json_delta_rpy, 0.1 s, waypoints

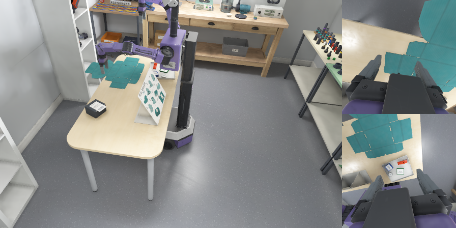R 378 -195 485, 0 0 -100, 0 -100 0, 94. L 628 190 141, -6 4 -100, 7 -100 -5, 94. Base. Camera -256 1955 1315, 11 -74 -66, -98 -19 6

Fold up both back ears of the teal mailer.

{"right": {"position": {"x": -0.8, "y": 0.4, "z": -0.2}}, "left": {"position": {"x": -3.8, "y": -13.9, "z": -70.4}, "rotation": {"roll": -2.6, "pitch": -3.7, "yaw": -1.2}}}
